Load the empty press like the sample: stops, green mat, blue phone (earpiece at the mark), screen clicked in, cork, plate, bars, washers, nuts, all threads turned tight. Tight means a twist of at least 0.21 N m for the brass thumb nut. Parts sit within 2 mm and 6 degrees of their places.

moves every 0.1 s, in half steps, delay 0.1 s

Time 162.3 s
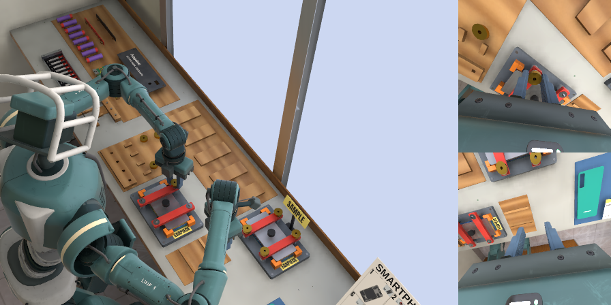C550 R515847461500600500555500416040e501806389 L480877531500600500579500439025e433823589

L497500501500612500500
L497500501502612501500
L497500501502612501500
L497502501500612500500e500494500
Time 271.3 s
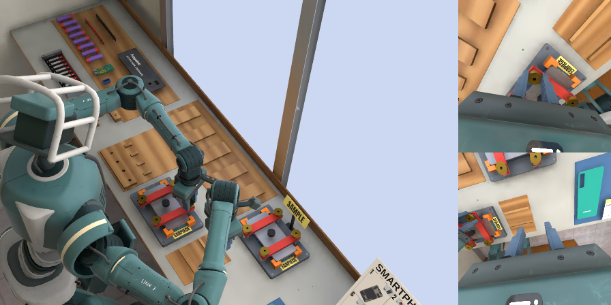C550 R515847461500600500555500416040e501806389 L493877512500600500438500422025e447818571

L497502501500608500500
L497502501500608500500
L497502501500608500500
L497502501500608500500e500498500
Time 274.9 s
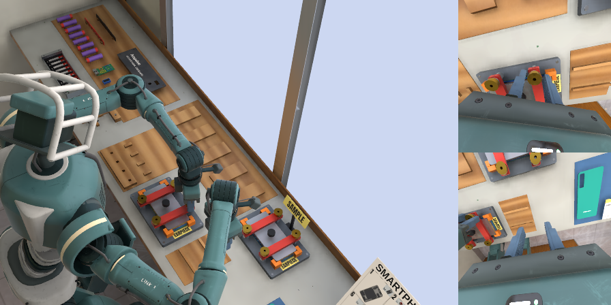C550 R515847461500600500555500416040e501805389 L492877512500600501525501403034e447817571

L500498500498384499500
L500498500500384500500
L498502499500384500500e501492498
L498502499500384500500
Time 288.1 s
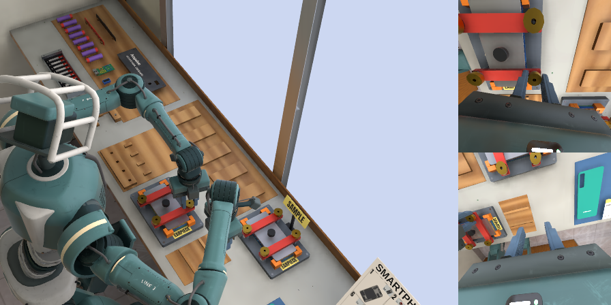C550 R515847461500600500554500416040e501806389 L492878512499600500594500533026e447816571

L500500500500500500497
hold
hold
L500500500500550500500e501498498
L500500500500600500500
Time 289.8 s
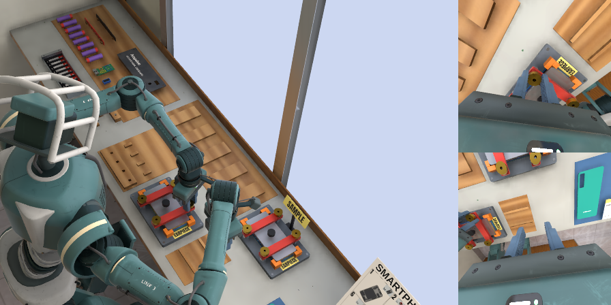C550 R515847461500600500554500416040e501806389 L493878512500600500437500422026e447819571

L497500501502616501500
L497500501502616501500e501502498
L499500502500616500500
L499500502500616500500
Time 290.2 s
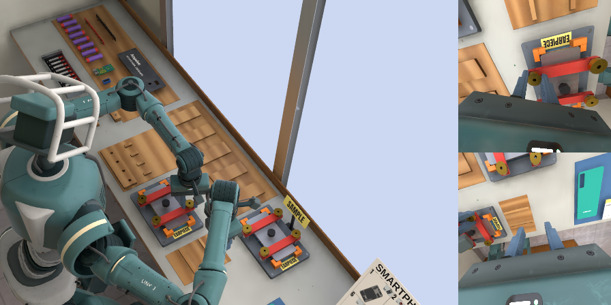C550 R515847461500600500555500416040e501806389 L492878511499600500400499500026e447819571

Re498500499 L499500502500616500500e499496502
L499500502500616500500
L499500502500616500500
L499500502500616500500
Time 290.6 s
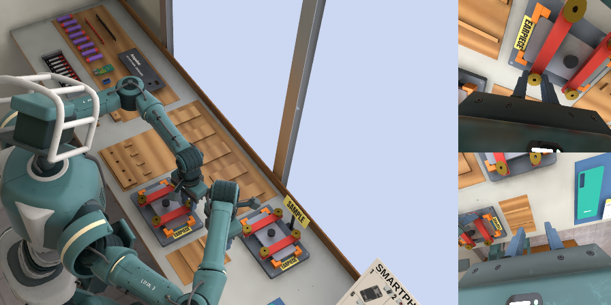C550 R515848461500600500555500416040e500806389 L492878512499600500436500577025e447819571

L501500503501616498500e500498500
L501500503500616500500
L502500501500616500500
L502500501500610500509e500500500
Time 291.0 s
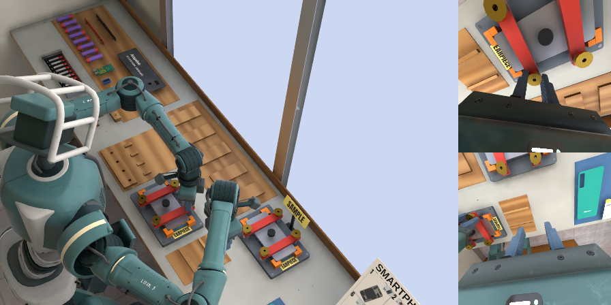C550 R515847461500600500555500416040e500806389 L492878512499600500519500598026e447819571

L500500500500570500500
L500500500500518500500
L498500499500460500500
L500500500500414500500e499498502
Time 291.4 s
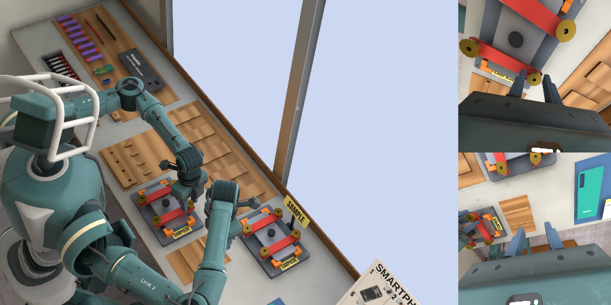C550 R515847461500600500555500416040e500806389 L492878512499600500565500576035e447819571

L500500500500394500500
L500500500500390500500
Re498500499 L501500498500392500500e500496500
Re502508501 L501500498500392500500
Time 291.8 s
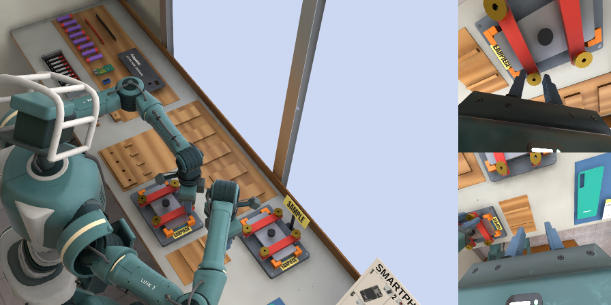C550 R515847461500600500555500416040e500805389 L492878512499600500497500600035e447820571

L498500499500390500500
L500500500500390500500
L500500500500392500500e502496497
L501500498500392500500
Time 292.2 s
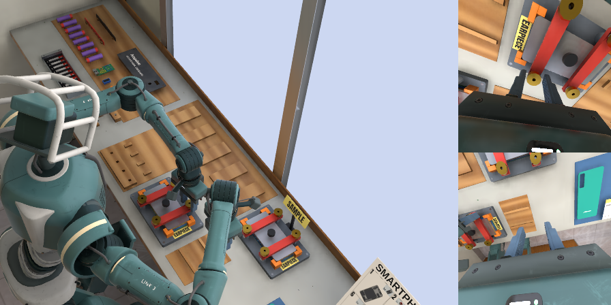C550 R515847461500600500555500416040e501806389 L492878512499600500424500565035e447819571

L501500498500390500500
L502500501500390500500
L502500501500392500500e502496497
L500500500500392500500
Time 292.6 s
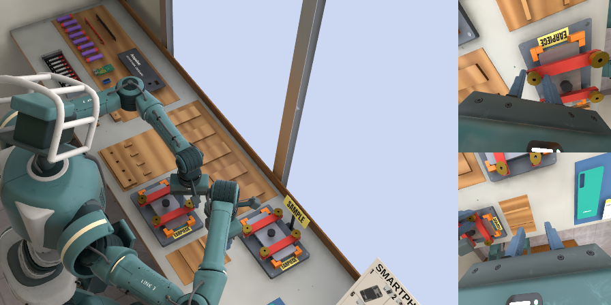C550 R515847461500600500555500416040e501806389 L492878512500600500401500488035e447819571

L500500500500390500500
L500500500500390500500e501496498
L502500501500392500500
L500500500500392500500e501496498
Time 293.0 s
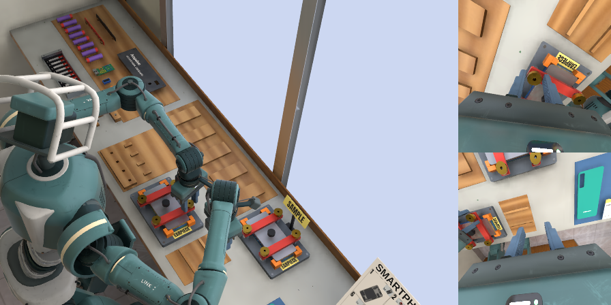C550 R515847461500600500555500416040e501806389 L492878512500600500442500418035e447818571

L499500502500390500500
L499500502500398500486e500496500
L500500500500434500500
L500500500500474500500
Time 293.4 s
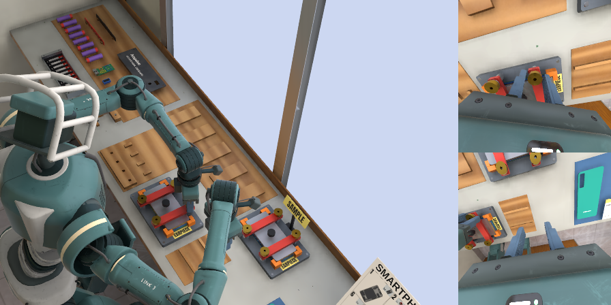C550 R515847461500600500555500416040e501806389 L492878512500600500519500402030e447818571

hold
hold
L502500501500550500493
L500500500500598500500
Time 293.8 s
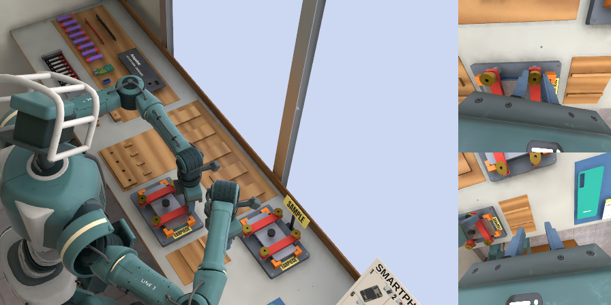C550 R515847461500600500555500416040e501806389 L492878512500600500531501405025e447818571

Re499500502 L500500500500612500504e499500502
L500500500500612500500
L500500500500614500500
L500500500500616500500e500498500
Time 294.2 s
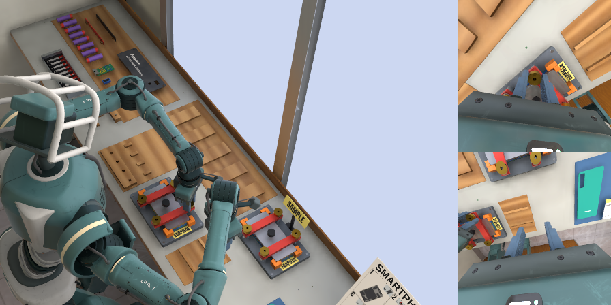C550 R515847461500600500554500416040e500806389 L492878512500600500454500411025e447818571

L498500499500614500500
L498500499500614500500
L498500499500614500500
L498500499500616500500e501500498
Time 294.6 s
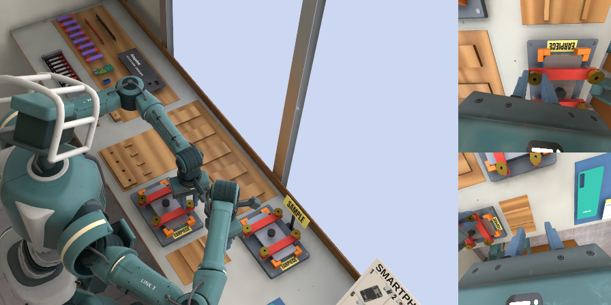C550 R515847461500600500555500416040e500806389 L492878512500600500402500479025e447819571

L498500499500614500500
L498500499500610500500
L497500501500584500500
L497500501500556500500e501496498
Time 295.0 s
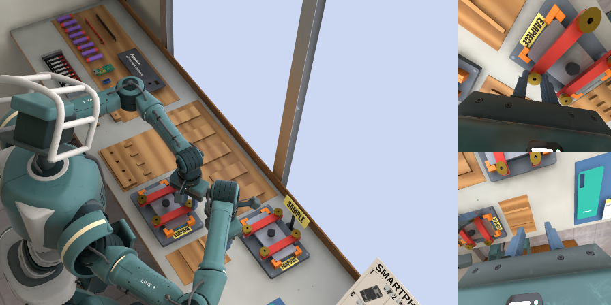C550 R515847461500600500555500416040e500806389 L492878512500600500420500560025e447819571

L497500501500542500500
L497500501500540500500
L497500501500540500500
L497500501500540500500
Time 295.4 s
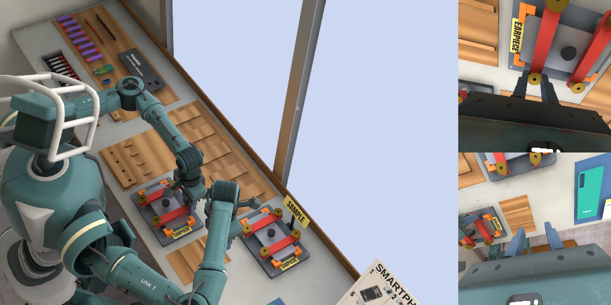C550 R515848461500600500555500416040e500805389 L492878512500600500448500586025e447819571

L497500501500540500500
L497500501500540500500
L497500501500540500500
L497500501500540500500
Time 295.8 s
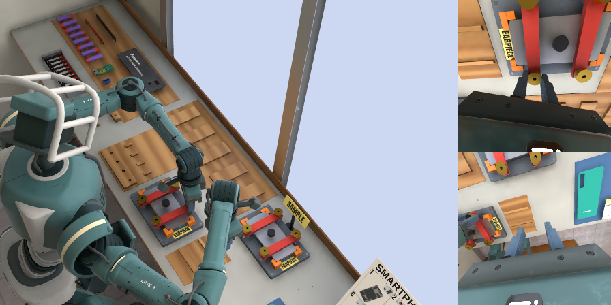C550 R515848461500600500555500416040e500805389 L492878512500600500477500597025e446820571

L497500501500540500500
Re500502500 L497500501500542500500e500492500
L497500501500542500500
L497500501500540500500
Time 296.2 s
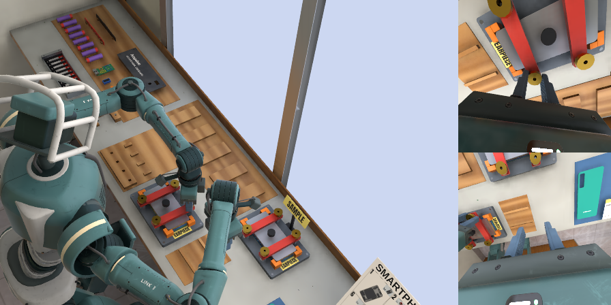C550 R515848461500600500555500416040e500806389 L492878512500600500507500600025e447819571

L500500500500494500500
hold
hold
L500500500500498500500
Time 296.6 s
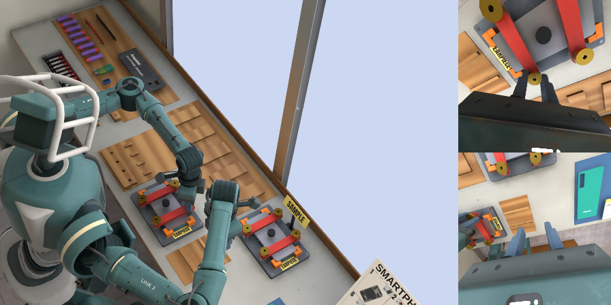C550 R515847461500600500555500416040e500806389 L492878512500600500513500599025e447819571

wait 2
L500500500500504500500
L500500500500510500500
L500500500500510500500
hold
L500500500500504500500
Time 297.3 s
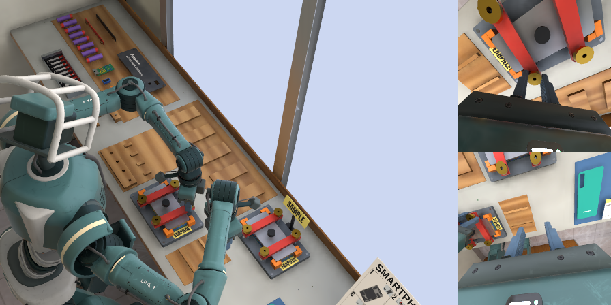C550 R515847461500600500555500416040e500806389 L492878512500600500517500599025e447819571

hold
L500500500500504500510
L500500500500504500509
L500500500500502500500
hold
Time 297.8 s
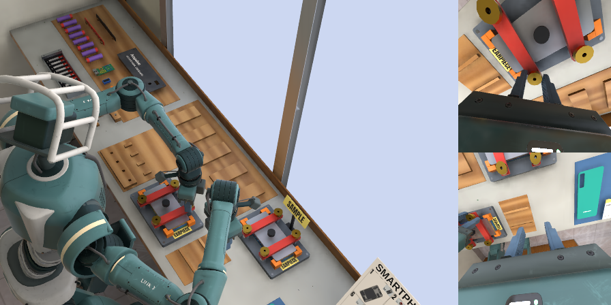C550 R515847461500600500555500416040e500806389 L492878512500600500518500598035e447820571

L500498500
L500486500
L498470503500496500500
L483454522500480500500
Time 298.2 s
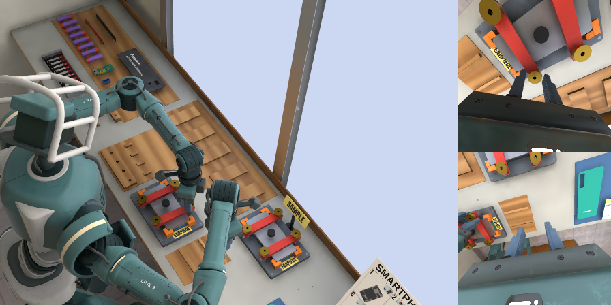C550 R515847461500600500555500416040e500806389 L492876512500600500518501598034e447819571

L464444544500462500540e469466547
L446452568500450500540e447464570
L435464584500444500540
L428472592499442502540
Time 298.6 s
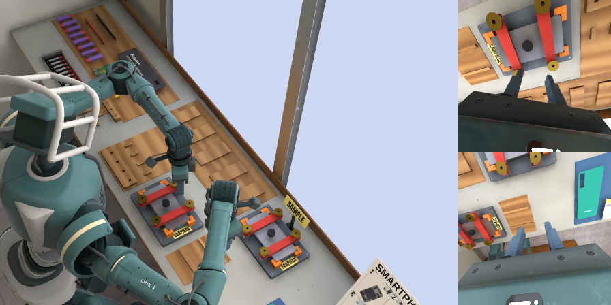C550 R515848461500600500555500416040e500805389 L483866523501600500487500599049e440812581

L427474593499440502536
L426476595502440501500
L427476593502440501500e396488564
L426476595499440502500e388486554
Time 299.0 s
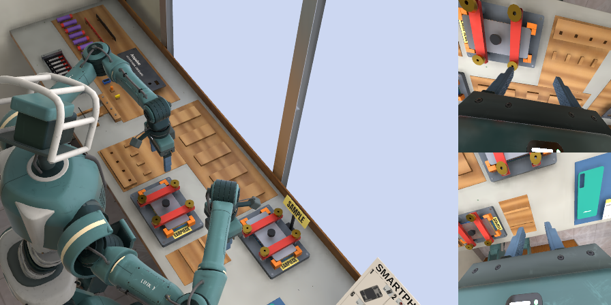C550 R515847461500600500555500416040e500806389 L467860544501600500445501584085e420810598

L426476595499440502500
L427476593501442503500
L427476593501442503500
L426476595502440501500
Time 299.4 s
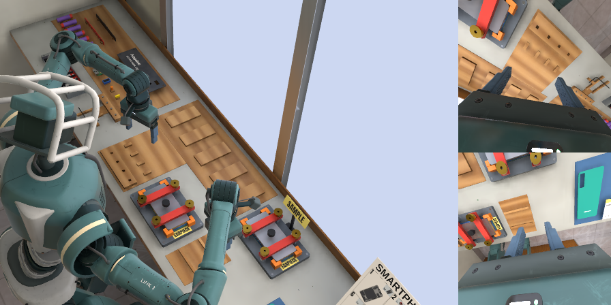C550 R515847461500600500555500416040e500806389 L451854564501600500414501551090e394809608

L426476595502440501500
R500500500 L432476587499446502500
L440480578499450502500
L456486557502464501500
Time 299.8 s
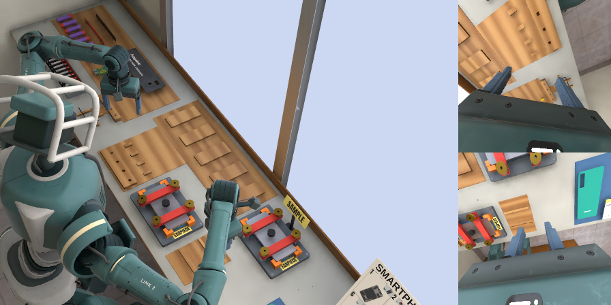C550 R515847461500600500555500416040e500806389 L435849584501600499400501510090e369811610

L472490536502480501500
L486494517
L497498505500498500500
hold
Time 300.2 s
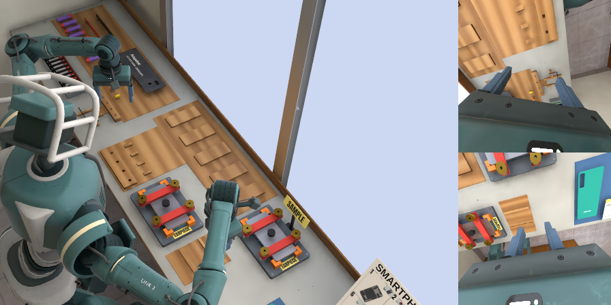C550 R515848461500600500555500416040e500806389 L430847591500600500400500496090e360813608

hold
hold
hold
hold
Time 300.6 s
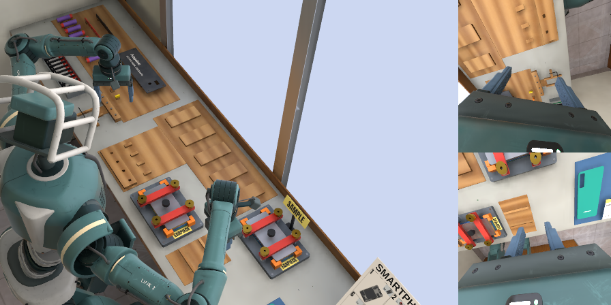C550 R515848461500600500555500416040e500806389 L430847591500600500400500496090e360813608

hold
hold
hold
hold
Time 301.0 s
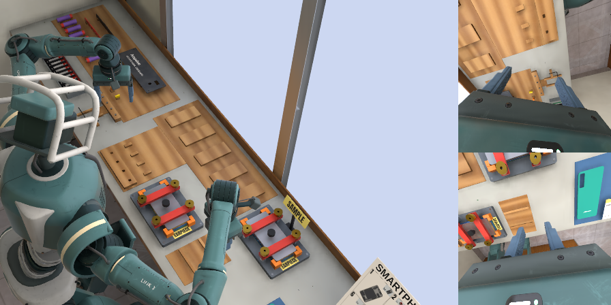C550 R515848461500600500555500416040e500806389 L430847591500600500400500496090e360813608

done
